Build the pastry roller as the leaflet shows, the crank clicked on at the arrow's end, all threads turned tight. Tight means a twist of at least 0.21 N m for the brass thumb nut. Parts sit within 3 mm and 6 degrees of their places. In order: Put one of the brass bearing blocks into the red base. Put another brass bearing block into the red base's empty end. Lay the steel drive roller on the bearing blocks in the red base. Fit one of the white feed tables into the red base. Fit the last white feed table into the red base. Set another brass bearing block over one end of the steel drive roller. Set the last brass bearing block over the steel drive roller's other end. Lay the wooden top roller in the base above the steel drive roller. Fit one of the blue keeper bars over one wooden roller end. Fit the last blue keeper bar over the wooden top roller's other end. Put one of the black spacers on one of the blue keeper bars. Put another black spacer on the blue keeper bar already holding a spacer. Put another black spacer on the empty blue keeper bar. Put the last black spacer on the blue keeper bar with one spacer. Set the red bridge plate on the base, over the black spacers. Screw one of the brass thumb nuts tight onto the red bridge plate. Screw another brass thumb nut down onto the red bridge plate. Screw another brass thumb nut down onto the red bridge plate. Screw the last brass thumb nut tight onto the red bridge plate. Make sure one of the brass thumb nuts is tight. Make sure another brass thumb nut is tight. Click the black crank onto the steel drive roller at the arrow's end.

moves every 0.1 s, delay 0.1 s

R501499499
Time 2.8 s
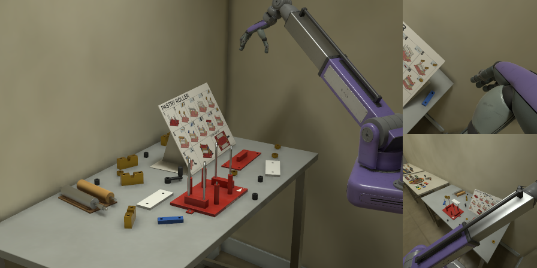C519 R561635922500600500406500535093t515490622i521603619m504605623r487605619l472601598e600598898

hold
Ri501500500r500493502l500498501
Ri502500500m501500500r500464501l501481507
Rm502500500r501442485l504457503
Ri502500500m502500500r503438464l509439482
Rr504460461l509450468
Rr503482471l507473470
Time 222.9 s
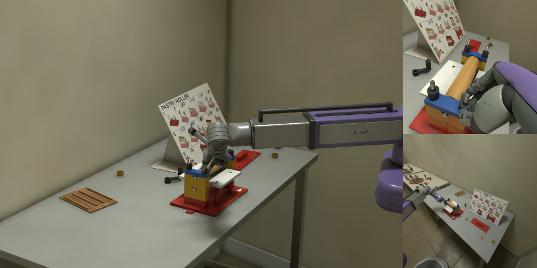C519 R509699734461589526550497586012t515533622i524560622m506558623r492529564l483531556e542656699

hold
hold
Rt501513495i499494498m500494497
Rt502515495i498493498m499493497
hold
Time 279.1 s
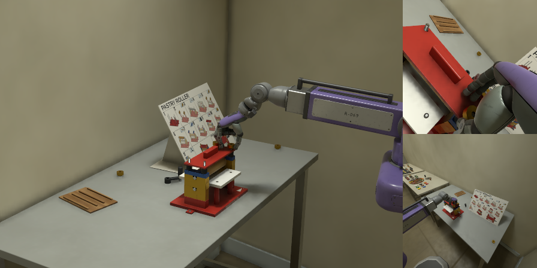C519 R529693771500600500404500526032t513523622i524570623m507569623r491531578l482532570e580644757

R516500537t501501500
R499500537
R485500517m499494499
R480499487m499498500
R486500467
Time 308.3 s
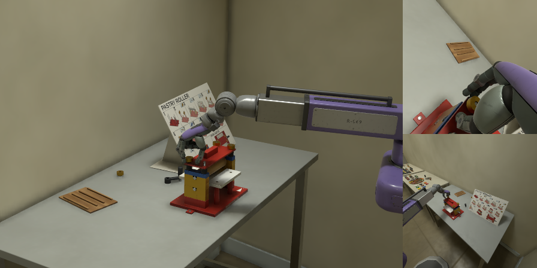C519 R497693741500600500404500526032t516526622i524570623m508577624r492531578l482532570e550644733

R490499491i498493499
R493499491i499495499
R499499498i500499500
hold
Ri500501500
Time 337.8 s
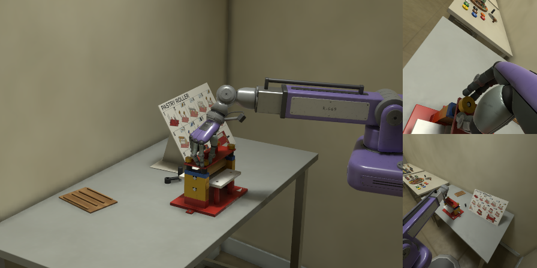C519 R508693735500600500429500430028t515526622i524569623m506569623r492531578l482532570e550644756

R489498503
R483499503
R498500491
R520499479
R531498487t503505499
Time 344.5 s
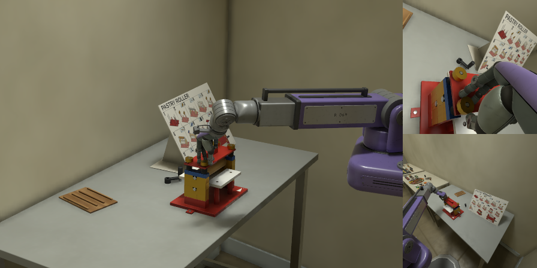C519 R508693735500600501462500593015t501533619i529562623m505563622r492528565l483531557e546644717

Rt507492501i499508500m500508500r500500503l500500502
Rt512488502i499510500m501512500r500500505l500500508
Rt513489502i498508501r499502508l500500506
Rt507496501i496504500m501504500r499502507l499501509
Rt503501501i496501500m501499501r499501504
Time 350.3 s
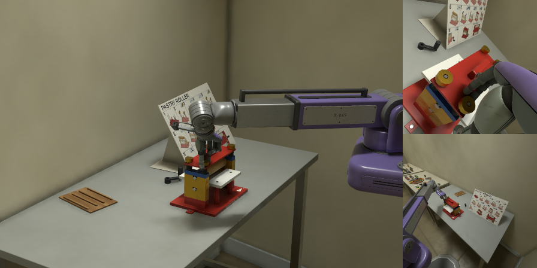C519 R507693734500600501526499597051t509507622i524573623m507573623r492532578l482532570e528644713

Rt507515500
hold
Rt502504500
hold
hold
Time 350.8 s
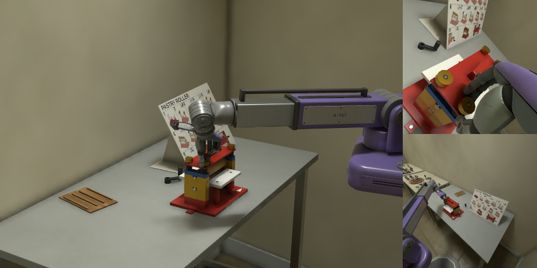C519 R507693735500600500525500597036t515522622i524573623m507573623r492532578l482532570e528644714

R501494501
R501486501
R501484501
hold
hold
hold
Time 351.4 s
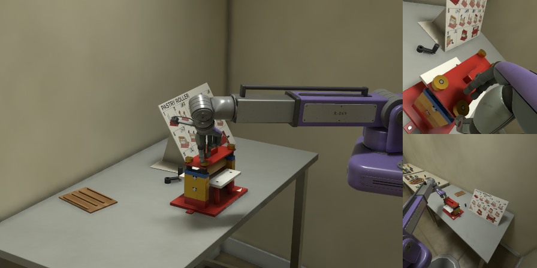C519 R507689735500600500525500597036t515522622i524573623m507573623r492532578l482532570e528640714

R500491501500496500500
R499484502500490500500
R498484503499485501500
R497491504500482501500
R496495504500480500500
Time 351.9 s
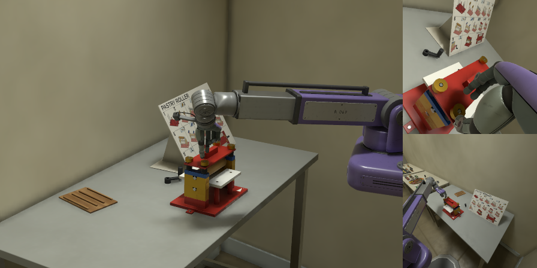C519 R507685735500600500514500599036t515522622i524573623m507573623r492532578l482532570e531637714

R496496503500480500500
R496497504500480501500
R497497504500480501500
R497497504500480500500
R496497503500480500500
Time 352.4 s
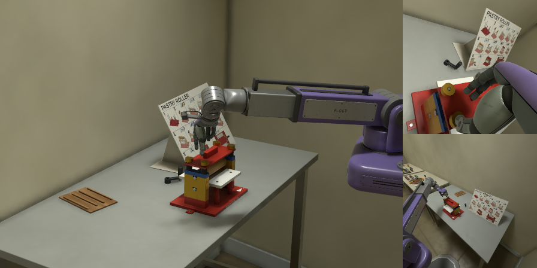C519 R504683737500600500478500598036t515522622i524573623m507573623r492532578l482532570e538635717

R496498503500480501500
R496498504500480501500
R497499504500480500500
R496499504499480500500
R496499504499480501500
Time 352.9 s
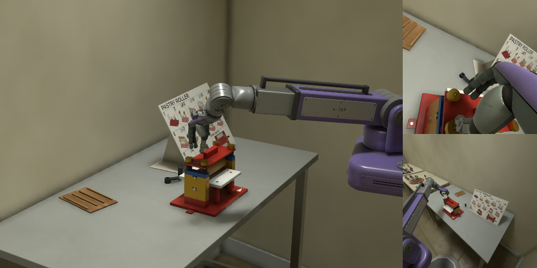C519 R502682738501600500445500583036t515522622i524573623m507573623r492532578l482532570e544635723

R496498504500480501500
R497499504500481501500
R497499503500481500500
R497500504499480500500
R496500504499480500500
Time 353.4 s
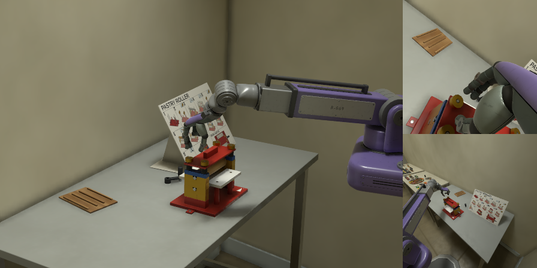C519 R499682740500600500419500559036t515522622i524573623m507573623r492532578l482532570e548635731

R496500504500480501500
R496501504500480501500
R496502503499480500500
R496504504499480500500
R496508504500480501500
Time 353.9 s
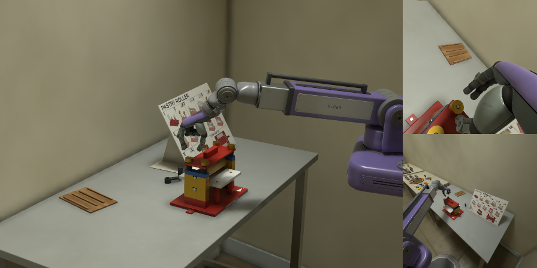C519 R497683741500600500404500527036t515522622i524573623m507573623r492532578l482532570e549636740

R497511504500481501500
R499508502500488500500
hold
R501499501
hold
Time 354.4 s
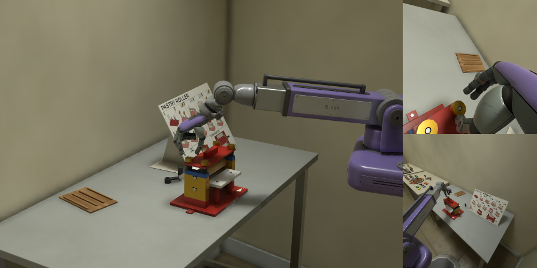C519 R495687742500600500400500502036t515522622i524573623m507573623r492532578l482532570e548639746

hold
R502505501
R502512500
R501515500
R501513501
R501508501
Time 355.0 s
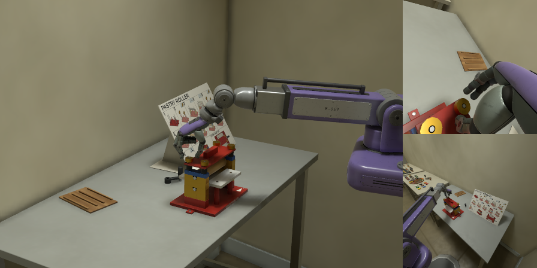C519 R495691742500600500400500502036t515522622i524573623m507573623r492532578l482532570e548642746

hold
hold
hold
R501499500499504500500t500503500i500498500m500496500
R501499500499509500500t500507500i500494500m500493500
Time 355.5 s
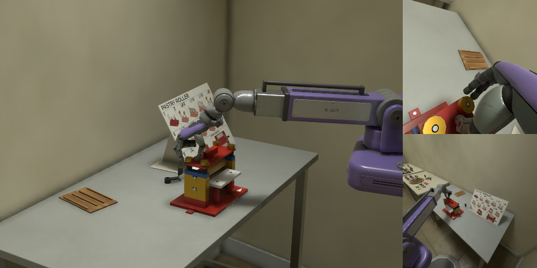C519 R495693742500600500400500502036t515522622i524573623m507573623r492532578l482532570e548644746

R501499500500512500500t500510500i500491500m500490500
R501498501500514500500t500511500i500489500m500495500
R501498501500516500500t500504500i500495500m500499500
R501499501500520500500t500501499m500498499
R501500501501532500500t502516494i498493498m499490496r500499498l500500499
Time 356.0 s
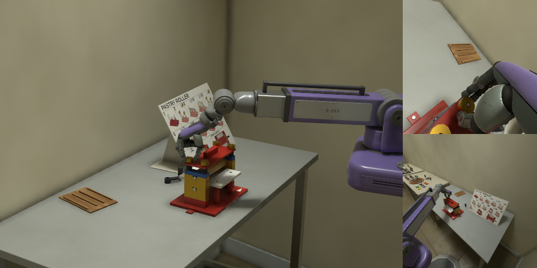C519 R495693742500600499403500523021t514529623i524565623m507567624r492532578l482532570e548644742

R500500501501545500500t505531486i497485496m499482493r500499496l501499496
R500499500500552500500t508540477i497478492m499479490
R500498501500553500500t511539478r500499496l502499496
R500498501501553499500t514539478i496480493m497478489r500499496l502500496
R500498501501553499500t518538479i495483494m495477489r500499496l501500496
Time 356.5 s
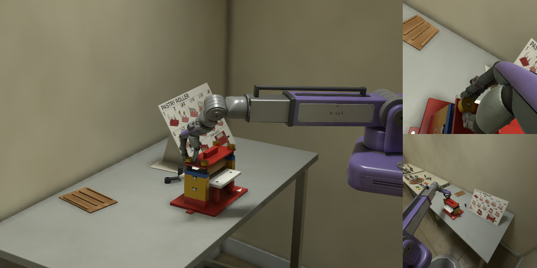C519 R495694742500600499445501583015t506532621i526560622m510565623r492531575l483531566e538644727

R501498502500554499500t521538478r500499496l501499496
R502498503500551499500t522537479i496481493m505483492r500499496l500499496
R502498503500541499500t520536480r500499496l500500496
R502498502500528499500i495483494m505481491r500499496
R502498502500515499500t521534482i494485494r500499496l500500498
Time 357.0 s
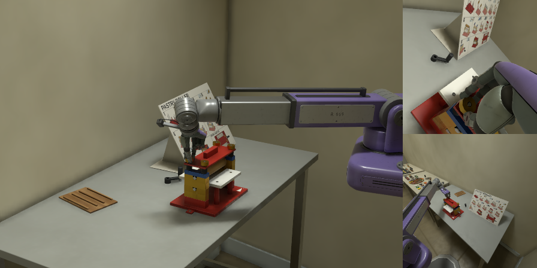C519 R494694742499600500527500596013t505534620i527559622m505565623r492529569l483530560e516644720

Rt522532483i493484494r500500496
Rt522530485i494484495m496482492r500500496
Rt521529486i495484495m495483492
Rt521528487i496484495m495484493r500500497
Rt512515496i498492498m499492497r500500499
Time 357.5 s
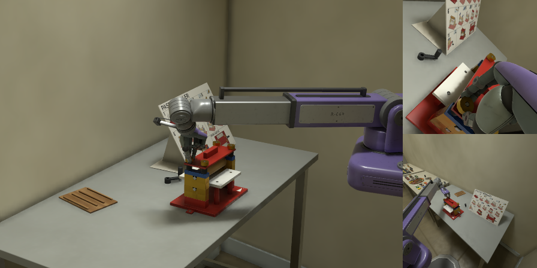C519 R495693742500600501539499592016t507532621i524563623m508564623r492529565l483530557e512644720

Rt500501500i501500500m503500500r500500501
Rt500500499m504502500
Rt501500500i500501500
Rt502500500m501501500
Rt502500500i500502500m501501500
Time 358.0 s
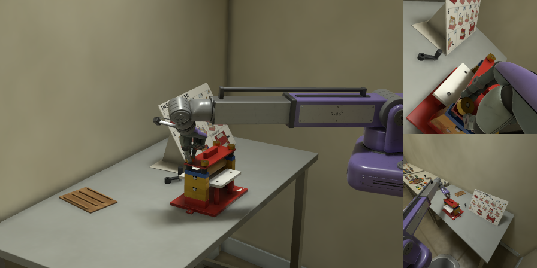C519 R495693743500600501540499592019t505530621i525564623m509566623r492529566l483530557e512644720

Rt503496500i500505500m501505500
Rt507491500i500509500m499508499r500500503l500499504
Rt510489500i499509500m497508499l500501508
Rt507494501m497504500r499502509l500501507
Rt503499501i499502500m498500501l500501505
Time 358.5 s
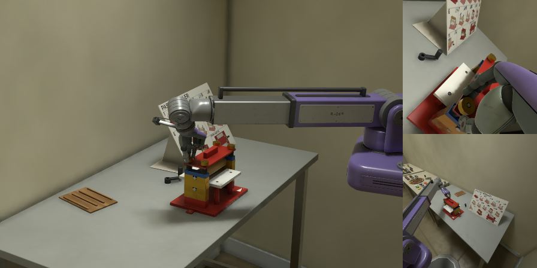C519 R494693743500600500540500592035t511522621i524572623m509573622r492528568l483530560e512644721

Ri500499500r499502506l500502507
Rt500502500m499499500
Rr500501502
R502493502500499500500
R503481505500496500500l500500502
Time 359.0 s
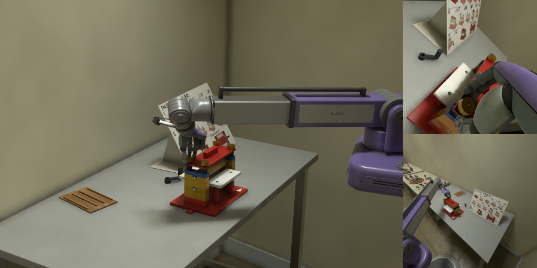C519 R494693743500600500539500592036t515521622i524573623m507574623r491531577l482532569e512644721

R505477510500491501500
R507482516500486501500
R508489520500482500500
R508492522500480500500
R508493523500480500500
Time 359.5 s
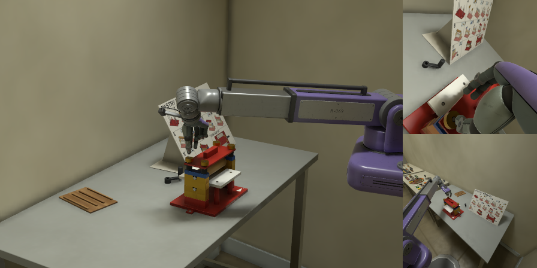C519 R497686748500600500522500598036t515522622i524573623m506574623r491532578l482532570e519637725

R509493523500480500500
R509493522500480500500
R509493523500480501500
R508493522500480501500
R509494522500480501500
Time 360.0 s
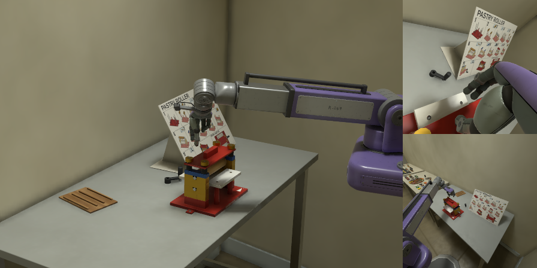C519 R500682759500600499486501599036t515522622i524573623m506574623r491532578l482532570e533635736

R509494522500480500500
R509493523500480500500
R507494518500484501500
R504497509500492501500
hold
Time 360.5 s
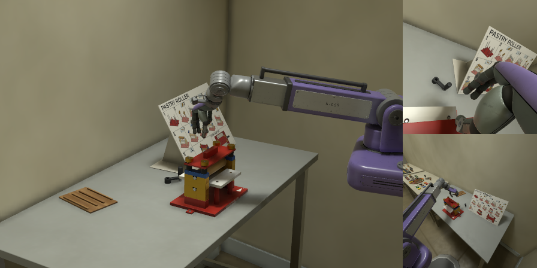C519 R504680770500600499453501588036t515522622i524573623m506574623r491532578l482532570e545633748

hold
hold
B499501500
B492505500
B479513500
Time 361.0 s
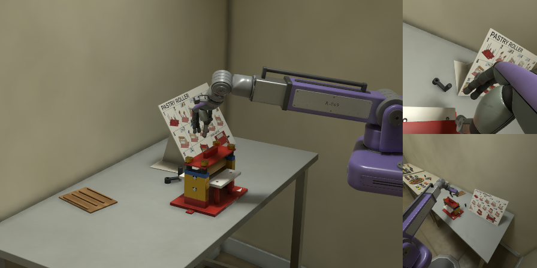C519 R504680770500600499451500587036t515522622i524573623m506574623r491532578l482532570e546633748

B466521500
B458526500
B456527500
B461524500
B471519500
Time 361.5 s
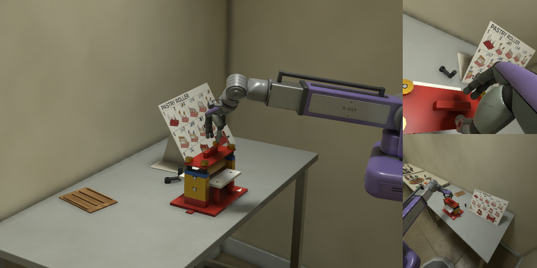C519 R517679754500600500452500587036t515522622i524573623m506574623r491532578l482532570e559633733

B486509500
hold
hold
hold
hold
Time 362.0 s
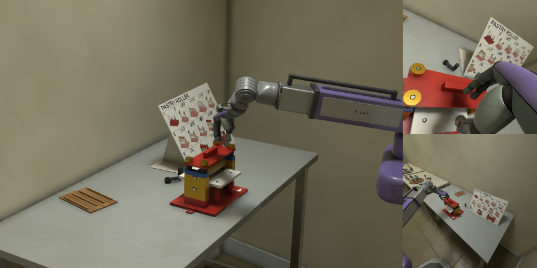C519 R522680748500600499452500588036t515522622i524573623m506574623r491532578l482532570e564633726

hold
hold
hold
R504498509500493500500
R506496516500486500500
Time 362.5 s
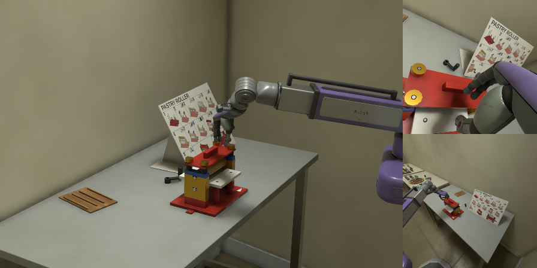C519 R522680748500600500451500587036t515522622i524573623m506574623r491532578l482532570e564633726

R508496521500482501500
R508497521500481501500
R508499521500481500500
R507501520500482500500
R507502520500482501500
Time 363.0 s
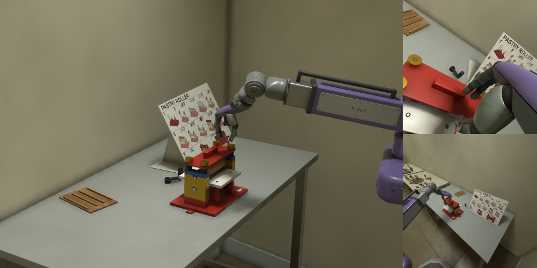C519 R526679758500600500426501567036t515522622i524573623m506574623r491532578l482532570e573632738

R508504520500482501500
R508505521500482500500
R508507521500482500500
R507509520500482500500
R508510520500482500500
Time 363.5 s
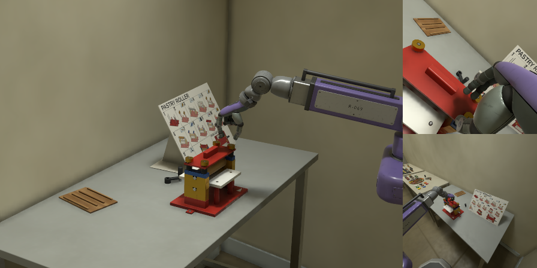C519 R529682768500600500408500540036t515522622i524573623m506574623r491532578l482532570e580635752

R507511520500482501500
R507511519500483501500
R505508512500489500500
hold
hold
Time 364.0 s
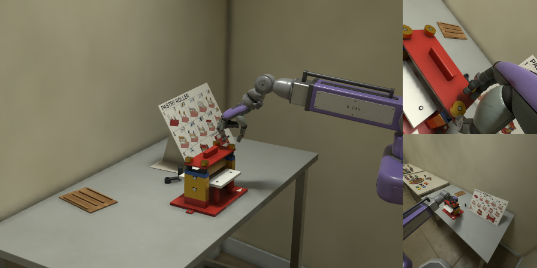C519 R532687776500600500401500515036t515522622i524573623m506574623r491532578l482532570e583639766

hold
R501499501
R501500501
R501505501
R501511500
R501515500
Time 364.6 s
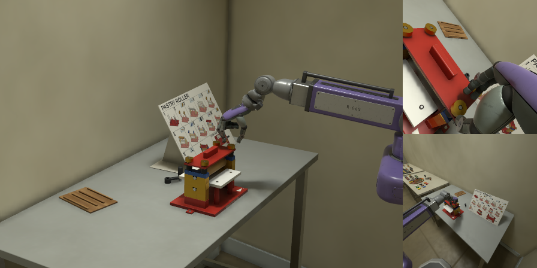C519 R532688776500600500401500515036t515522622i524573623m506574623r491532578l482532570e583640766

R501515500
R501509500
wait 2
R501499501
hold
R501499500500502500500t500503500i500497500m500496500
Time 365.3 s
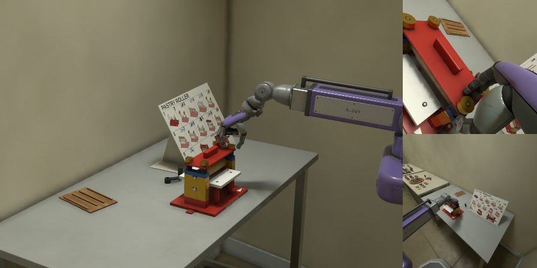C519 R532693776500600500401500515036t515522622i524573623m506574623r491532578l482532570e583645766

R501499499500506500500t500507500i500493500m500493500
R500499499500510500500t500510500i500490500m500490500
R500499500500513500500t500511500i500490499m500490500
R501499500500515500500t501509497i499495499m500495498r500499499l500500499
R501499500500517500500t504523490i498490497m499489495r500499496l501500497
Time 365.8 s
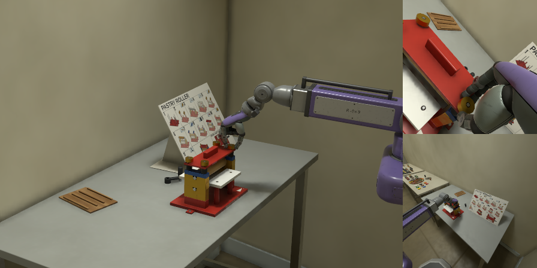C519 R532693776500600500405500530021t514529623i524564623m507565624r491532578l482532570e583645763

R501500500500526500500t506536480i497483494m499481490l502499496
R500499501500539500500t507537480i497481493m499480490r500499496l502499496
R500499501501549500500t509537480i496480493m499480490r500499496l502500496
R500499501501553500500t512536480m498479490r500499496l501499496
R500499501500553499500t516536480i496482494r500499496l501499496
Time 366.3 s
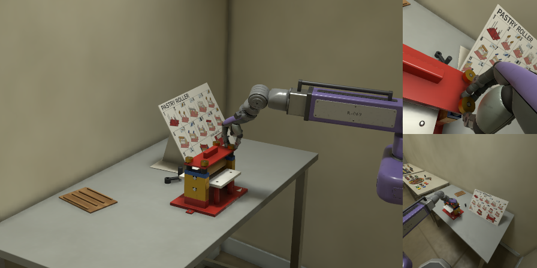C519 R532694775500600500440500580015t505533620i524561622m508565622r492530573l483531564e578645752

R501498502500554499500t520536480m496478489r500499496l501499496
R502498501500554499500t524536480m494477488r500499496
R502498501500554500500t527535480r500499496l500500498
R499498499500546500500t518532484i495482494m498482492r500499496l500501498
R496498499500533499500t517525488i496483495m495485494r500500496
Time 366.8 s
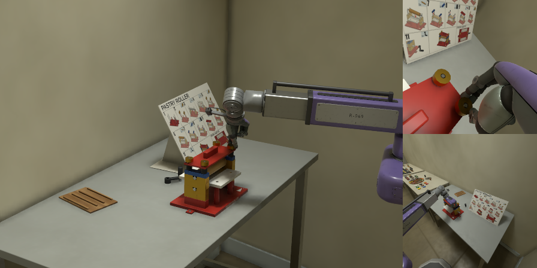C519 R533694777499600500529500596000t504547615i525560622m510558620r492528568l484530559e556645745

R494499498499520499500t513513495i497484495m496488496r500500496l500501499
R495500498499508500500t512507499i499487496m496489497l500501499
R495500498t512500502i499492498m498492498r500500497
Rt512496503i499495498m498495498
Rt512492504i499496499m499496498
Rt509491505i499497500m499497499
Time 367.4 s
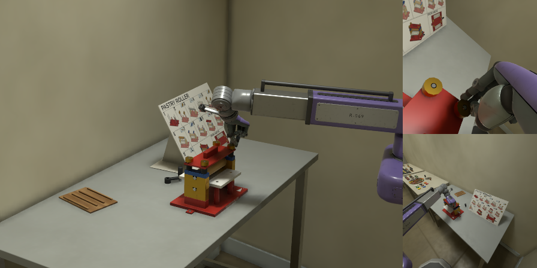C519 R533693777500600501552499586000t504552614i524558622m506559622r492528564l483531556e546644747

Rt508487506i499501500m500501499r500501502l500500502
Rt506478507i500509501m500508500r499502506l500500506
Rt505472508i501513501m500513500r499501508l500501512
Rt506469508i500513500r500501505l500500508
Rt509468508i500508500r500500506
Rt513467507r500501504l500500502
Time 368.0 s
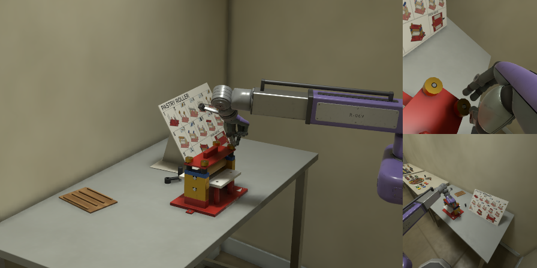C519 R533692776500600501551499586016t502540616i524571623m506572623r492530573l482531565e546644747

Rt520474504m500501500l500501502
R500499501t508496501r500501503l500501505
R501490501t501508500
R502483501t495512499l500501502
R502487500l500500501
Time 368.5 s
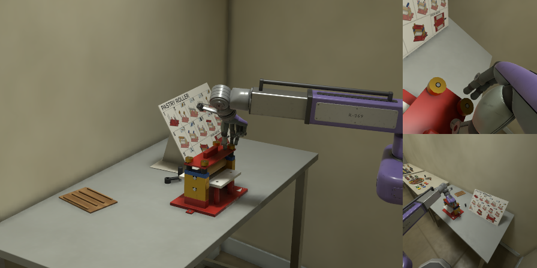C519 R531691776500600500551500586042t518516623i524574623m506573623r492531578l482532570e545643747

R501495500
Rl500500501
R501499501
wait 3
R499492501500499500500
R495480502500497499500
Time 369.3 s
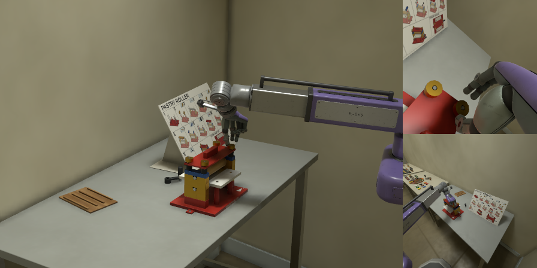C519 R532689776500600500551500586036t515522622i524574623m506573623r492531578l482532570e546640747

R488476504499492499500
R480482507499487498500
R474490510499484498500
R471498510499482497500
R470504510500481497500
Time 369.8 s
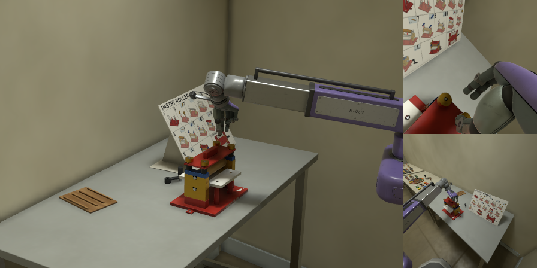C519 R522681779504600499533500594036t515522622i524574623m506573623r492531578l482532570e540633748

R470509510500480497500
R470514509500481498500
R470517509500481498500
R470520509500480498500
R470523510500480497500
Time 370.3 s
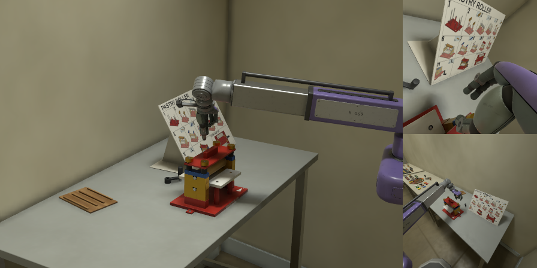C519 R506687784510599501500499600036t515522622i524574623m506573623r492531578l482532570e531638751

R470526510500481497500
R470528509500481498500
R471529509501481498500
R471532509501481498500
R470533509501481498500
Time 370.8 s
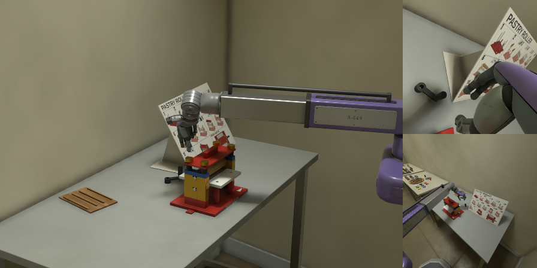C519 R490701789515599506466500594036t515522622i524574623m506573623r492531578l482532570e521649756

R470536509501480498500
R472535508501482498500
R476532507501484499500
R483524506501488500500
R493512503
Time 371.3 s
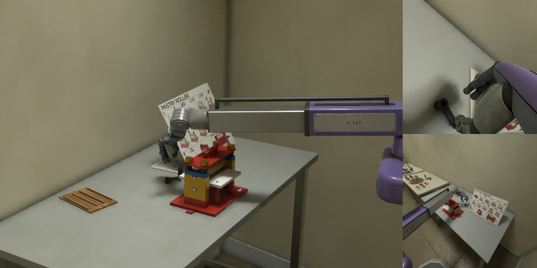C519 R476718793517598513439500579036t515522622i524574623m506573623r492531578l482532570e512665762

hold
hold
hold
R499512499
R498523498
